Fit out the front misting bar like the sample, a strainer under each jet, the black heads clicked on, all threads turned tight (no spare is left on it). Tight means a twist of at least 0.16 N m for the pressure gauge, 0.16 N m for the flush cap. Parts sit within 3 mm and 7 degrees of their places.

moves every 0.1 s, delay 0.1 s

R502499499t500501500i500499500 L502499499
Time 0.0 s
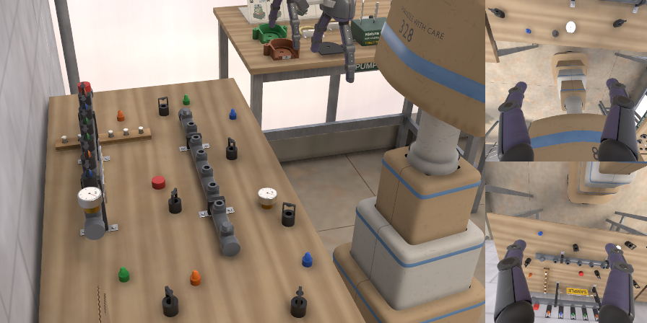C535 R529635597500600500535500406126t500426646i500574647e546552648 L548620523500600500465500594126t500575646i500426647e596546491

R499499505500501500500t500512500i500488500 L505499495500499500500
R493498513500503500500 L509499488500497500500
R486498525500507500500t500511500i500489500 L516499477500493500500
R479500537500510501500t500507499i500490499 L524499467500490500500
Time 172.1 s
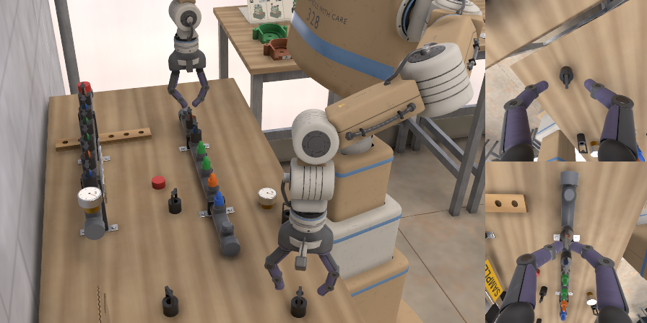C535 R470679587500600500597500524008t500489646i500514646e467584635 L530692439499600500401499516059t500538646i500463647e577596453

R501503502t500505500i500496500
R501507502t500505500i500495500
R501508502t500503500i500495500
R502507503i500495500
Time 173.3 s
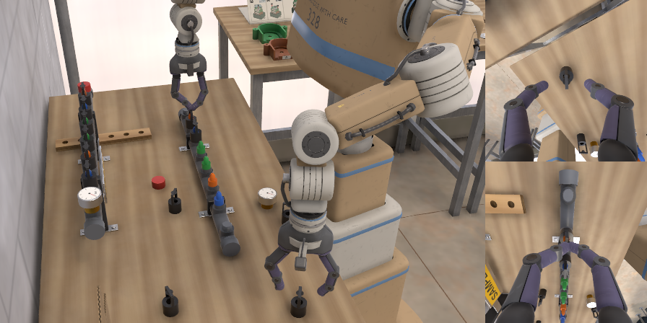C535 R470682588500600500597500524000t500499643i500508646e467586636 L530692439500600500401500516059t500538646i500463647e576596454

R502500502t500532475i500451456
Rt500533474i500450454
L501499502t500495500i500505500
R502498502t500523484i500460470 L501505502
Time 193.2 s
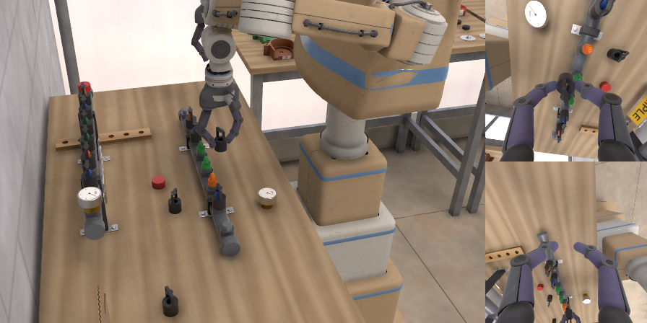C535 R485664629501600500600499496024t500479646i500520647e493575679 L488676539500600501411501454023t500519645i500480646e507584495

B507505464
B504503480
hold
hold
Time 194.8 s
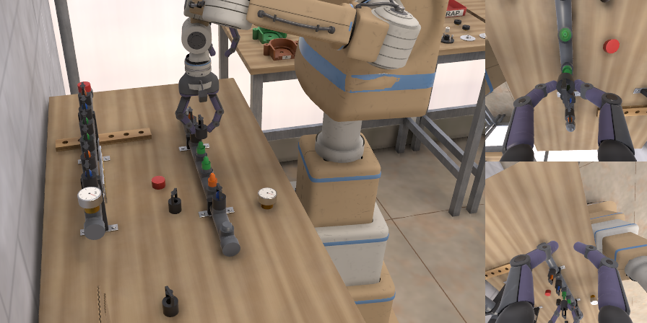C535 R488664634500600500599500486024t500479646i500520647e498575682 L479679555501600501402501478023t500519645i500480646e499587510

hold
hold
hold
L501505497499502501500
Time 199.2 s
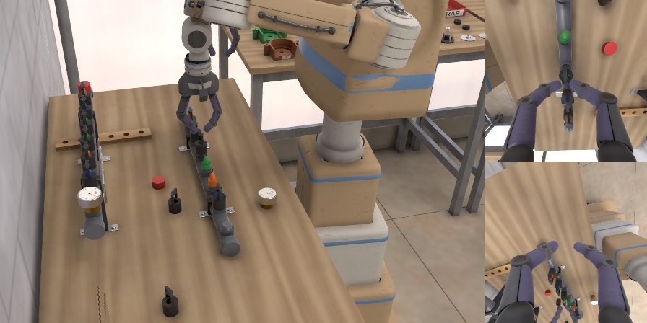C535 R488664634500600500599499486024t500479646i500520647e498575682 L478678554500600500403500476011t500513646i500486646e499586509

Lt500496500i500504500
Lt500496500i500504500
Lt500496500i500504500
Lt500496500i500499500
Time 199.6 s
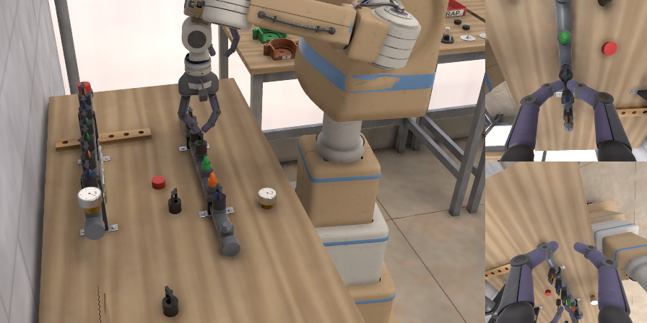C535 R488664634500600500599499486024t500479646i500520647e498575682 L478678554500600500403500476001t500508646i500490646e499586509

Lt500497499i500505498
Lt500485492i500524488
L502499500t500473482i500541471
Lt500469477i500544464
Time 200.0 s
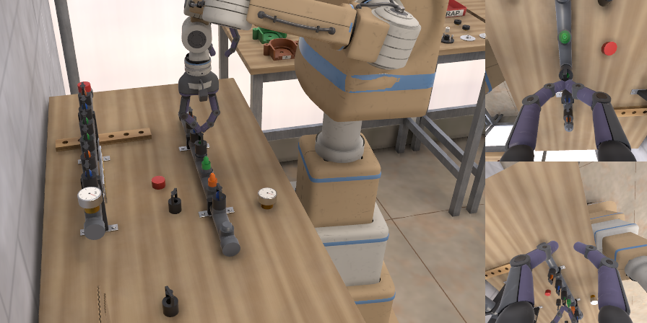C535 R488664634500600500599499486024t500479646i500520647e498575682 L479678555500600500403500476000t500505645i500494645e499586510

Lt500475483i500536473
Lt500481488i500528481
Lt500488492i500520488
L501499500t500495496i500511494
Lt500501499i500501499
Lt500503500i500497501
hold
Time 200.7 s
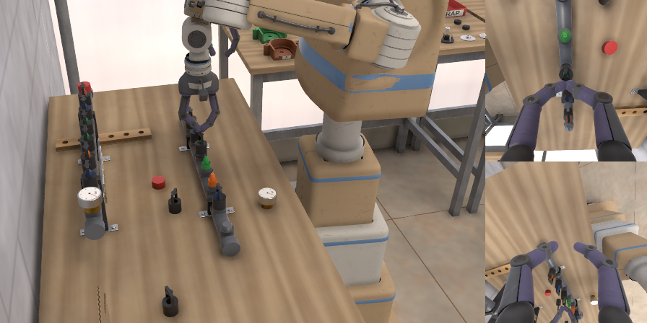C535 R488664634500600500599499486024t500479646i500520647e498575682 L479678555500600500403500476000t500507644i500494645e499586510

L502503499t500504501i500497502
L502507499
L501509498t500502501i500500501
L500510497t500500501i500502501
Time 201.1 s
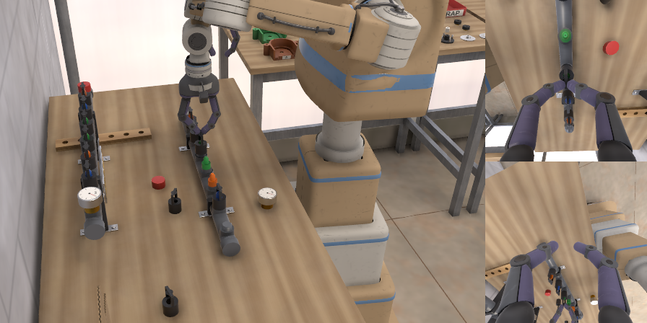C535 R488664634500600500599500486024t500479646i500520647e498575682 L479681555500600500403500476003t500511645i500491646e499588510

L501512497t500504501
L502515497i500496502
Lt500496498i500503499
hold
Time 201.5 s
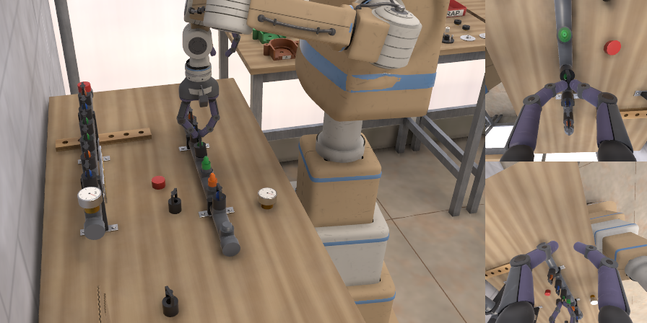C535 R489664634500600500599500486024t500479646i500520647e498575682 L479683555500600500403500477003t500514645i500494644e499589510

L501504497t500495499
L501499497
L501499497
Lt500496499i500505499
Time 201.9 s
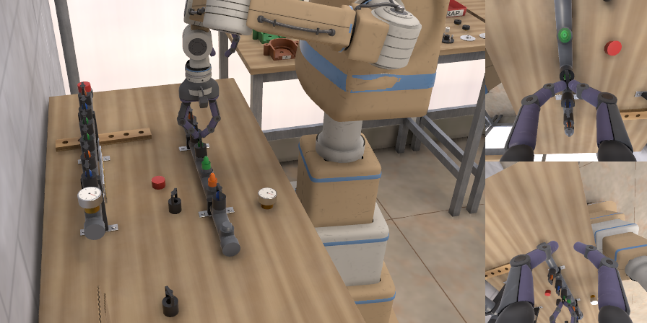C535 R488664634501600500599499486024t500479646i500520647e498575682 L478682555500600500403500477002t500511645i500493645e499589510

L502500498
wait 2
Lt500499500i500501500
Lt500505501i500493501
Lt500509501i500487501
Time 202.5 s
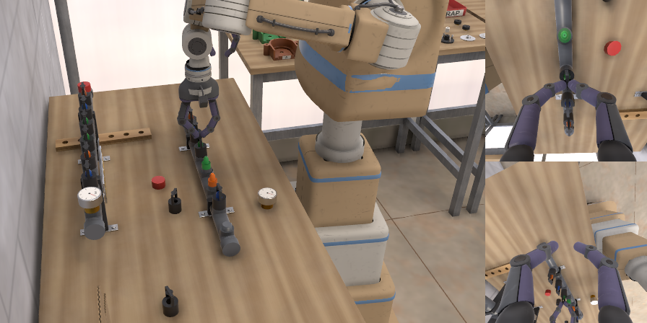C535 R488664634500600500599500486024t500479646i500520647e498575682 L478682555500600500403500477002t500512645i500493645e499589510

Lt500509501i500486502
Lt500508500i500490501
Lt500503500
Li500499500
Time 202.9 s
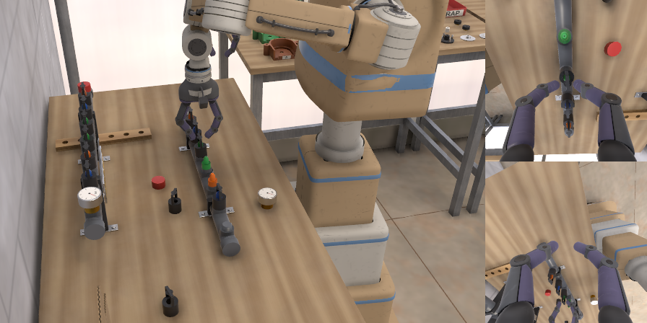C535 R488664634501600500599499486024t500479646i500520647e498575682 L478683554500600500403500476025t500522646i500480647e499589510

Lt500499500
L501497499
L501496499
L501496499
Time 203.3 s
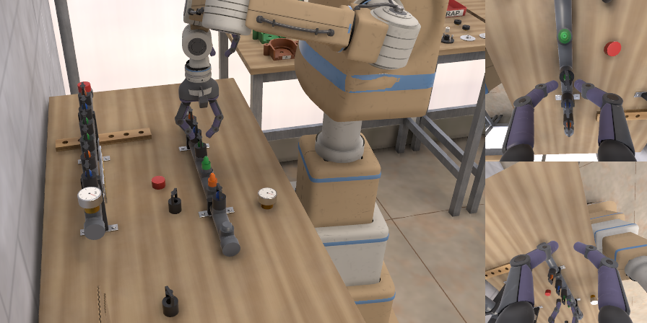C535 R488664634500600500599500486024t500479646i500520647e498575682 L478682555500600500403500476025t500521646i500479647e499589510

L502496499
L501493499
L501491498
L501493499
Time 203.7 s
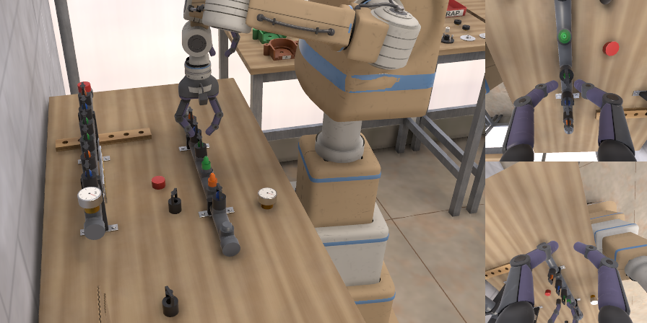C535 R488664634500600500599499486024t500479646i500520647e498575682 L478680554500600500403500476025t500521646i500479647e499587509

hold
hold
hold
Lt500495500i500505500
L501500498
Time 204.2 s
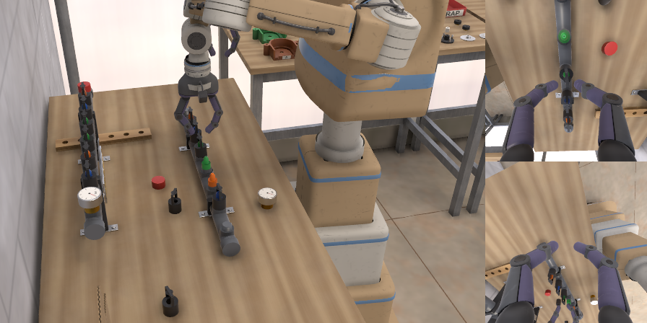C535 R488664634500600500599499486024t500479646i500520647e498575682 L478679554500600500403500476024t500520646i500480647e499587510

Li500505500
Lt500495500i500505500
L500499499i500505500
L500499499500500499500t500495500i500505500
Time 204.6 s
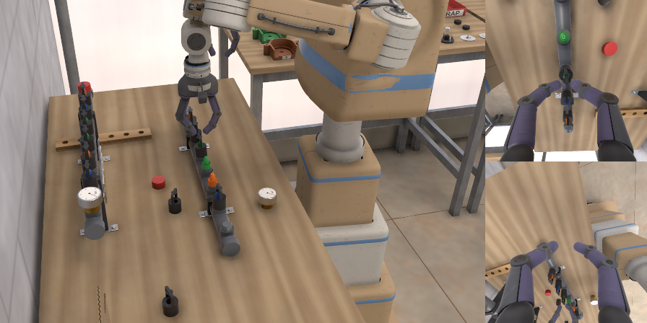C535 R488664634500600500599499486024t500479646i500520647e498575682 L478680554500600500403500476011t500514646i500486647e499587510

Lt500495500i500505500e501497504
L502500499t500495500i500505500
L502503499t500495500i500505500
L502507499t500495500i500505500
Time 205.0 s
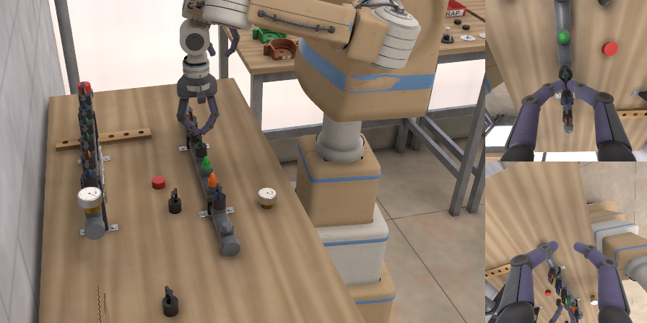C535 R488664634500600500599500486024t500479646i500520647e498575682 L478680554501600500403501476000t500508646i500492647e499587510

L503508499t500496498i500507497
L504507499t500485493i500523488
L504509498t500485492i500524487
L503511498t500485492i500524487
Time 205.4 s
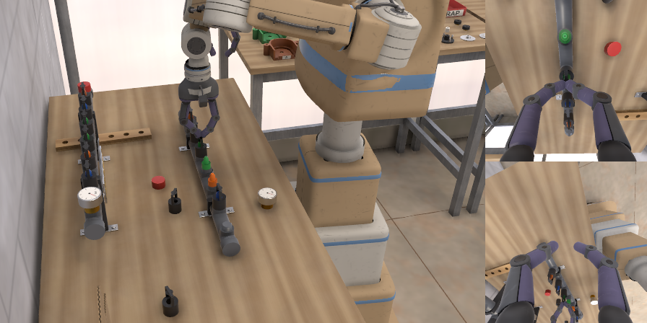C535 R489664634500600500599500486024t500479646i500520647e498575682 L479682554500600500403500476000t500506645i500493646e499588510

L503511498500500500500t500484492i500525486
Li500526486
L502506498t500483491i500527485
L502502498t500482491i500528484
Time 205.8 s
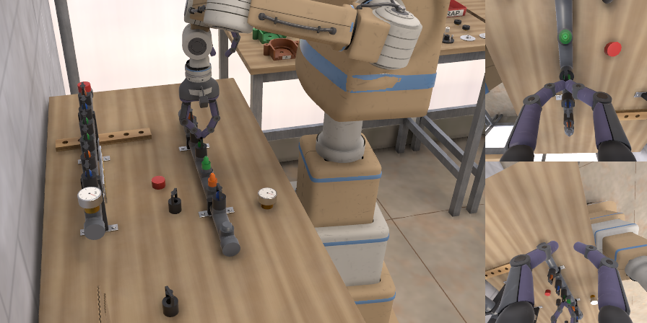C535 R488664634501600500599499486024t500479646i500520647e498575682 L479682554500600500403500476000t500506645i500494646e499588510

L501501498t500481490i500529483
Li500530482
Lt500480489i500532481
Lt500479488i500533479
